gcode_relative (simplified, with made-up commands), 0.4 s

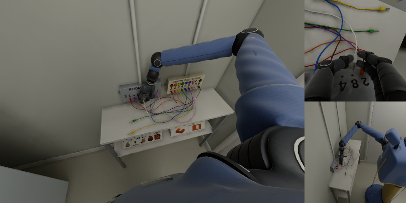R 725 -203 124, 6 29 -96, 5 95 29, 7, tips 0 -16 176, 15 15 178, -15 13 178. Base. Head -22 48. Camera 130 -37 801, 62 -25 -75, -37 -93 0

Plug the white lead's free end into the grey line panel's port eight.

G91 G1 X21.4 Y-3.0 Z0.3 A0.0 B0.0 C0.0 S0.0
